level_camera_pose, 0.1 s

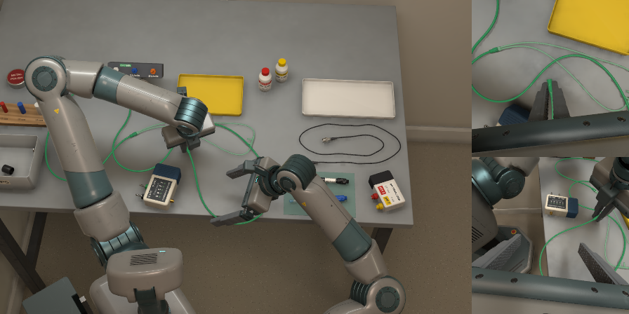R -47 1538 816, -63 76 18, 27 0 96, 128. L -154 1611 1014, -11 96 27, 92 0 38, 9. Camera 1634, -1 85 52, 100 1 0
R488885454437576518527500596128 L462903503489596527592500538009

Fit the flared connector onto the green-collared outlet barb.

R488884454 L460899508484596524584500555000
